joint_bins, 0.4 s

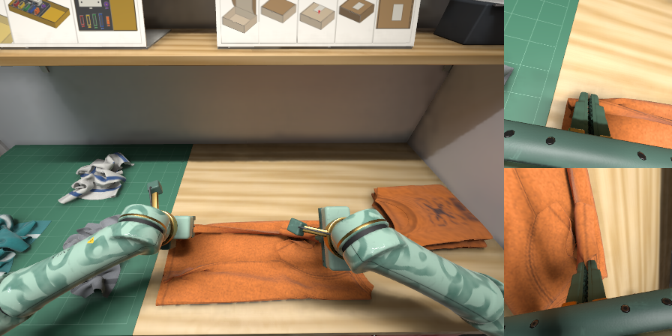R joints 40 38 -54 136 66 -128 20, 435 -160 860, 53 0 -85, 85 1 53, 3. L joints 40 42 -53 125 52 -106 95, 482 186 824, 56 0 -83, 0 -100 0, 3. Torso joints 276. Base. Head 0 43. Camera 174 0 1316, 73 0 -68, 0 -100 0

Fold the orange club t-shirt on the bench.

104 141 102 135 47 172 118 10 110 134 118 134 73 155 130 11 128 128 128 128 128 128
